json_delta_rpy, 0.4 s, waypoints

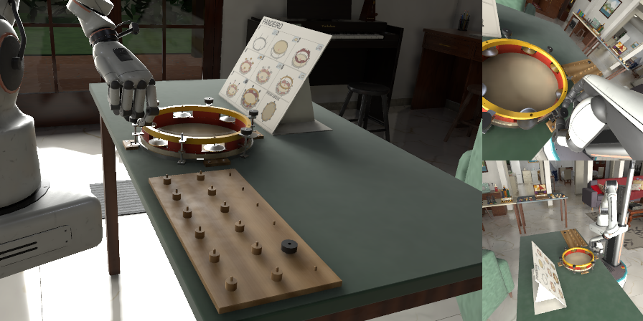R 463 313 55, -1 1 -100, 13 -99 -1, 14, tips 24 41 154, 24 91 157, 9 63 93, -14 59 82, -31 58 75. Base. Camera -70 -664 426, 62 69 -38, 76 -65 6

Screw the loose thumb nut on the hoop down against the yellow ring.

{"arm": {"position": {"x": 2.8, "y": -2.3, "z": 1.0}, "rotation": {"roll": -0.7, "pitch": -0.6, "yaw": 50.5}, "grip": 0.10, "thumb": {"thumb_x": 0.0, "thumb_y": 0.9, "thumb_z": 0.0}, "index": {"index_x": -0.2, "index_y": 0.0, "index_z": -0.1}, "middle": {"middle_x": -1.0, "middle_y": -0.6, "middle_z": 11.5}, "ring": {"ring_x": -0.1, "ring_y": -2.2, "ring_z": 8.0}, "little": {"little_x": 0.8, "little_y": -2.2, "little_z": 6.4}}}
